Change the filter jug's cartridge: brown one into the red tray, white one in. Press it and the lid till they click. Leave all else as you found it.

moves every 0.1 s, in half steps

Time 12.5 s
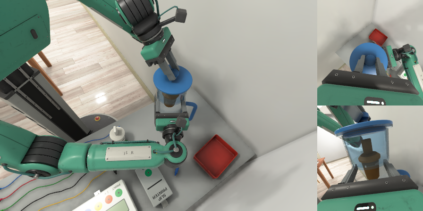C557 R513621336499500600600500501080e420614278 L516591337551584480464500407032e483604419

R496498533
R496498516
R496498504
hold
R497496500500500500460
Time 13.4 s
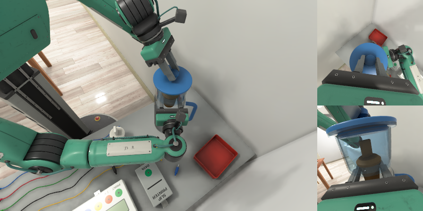C557 R513621340499500600600500501053e420614280 L515591337551584480464500407032e483604419

R496498499500500500490
R496498499500500500490 L497492500
L497484500e513484501
L496476499e521474504
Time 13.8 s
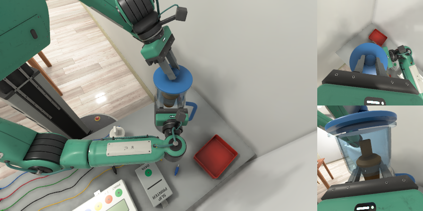C557 R513621340499500600600501501053e420614280 L516589337551584480464500407032e484603419

L496476499e523474503
L496476499e524472504
L496472499e528464508
L496468499e530456510
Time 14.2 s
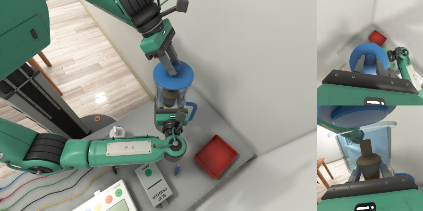C557 R513621340499500600600500501053e420614280 L515584337551584480464500407032e489596420

L496468499e531454511
L497474500e523464508
L497486500e510482504
L496494499
